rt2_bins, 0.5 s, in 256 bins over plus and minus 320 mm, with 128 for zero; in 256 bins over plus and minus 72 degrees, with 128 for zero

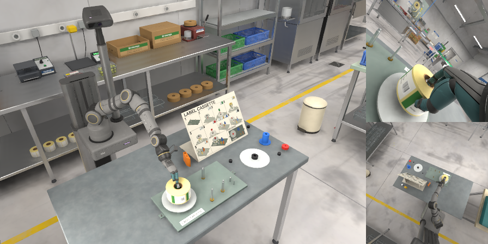R 671 140 102, 29 -5 -96, 94 -20 29, 21, tips 12 15 104, 12 60 105, 5 38 53. Base. Camera 1472 -340 1062, -69 47 -55, 58 81 -4

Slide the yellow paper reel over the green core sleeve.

0 128 128 125 128 128 128 236 128 128 128 128 128 128 128 128 128 128 128 128
